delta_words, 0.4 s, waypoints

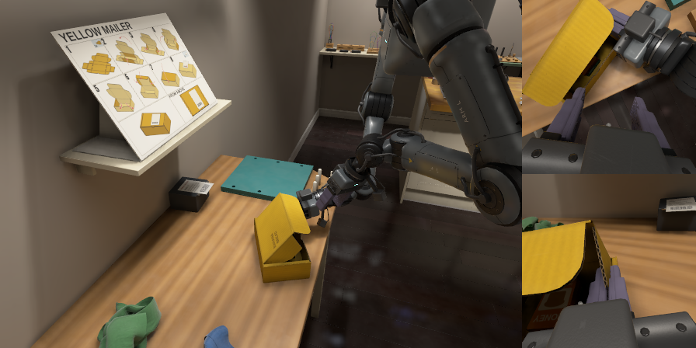R 56 658 875, -96 21 -16, -17 -1 99, 6. L 194 555 779, -38 90 21, 80 20 56, 62. Base. Camera 1569, 0 51 86, 100 0 0

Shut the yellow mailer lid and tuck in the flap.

R right 0 tipaway 0 close 6 L left 61 up 24 away 5 tipnear 13 cw 16 tipright 7 B500500500
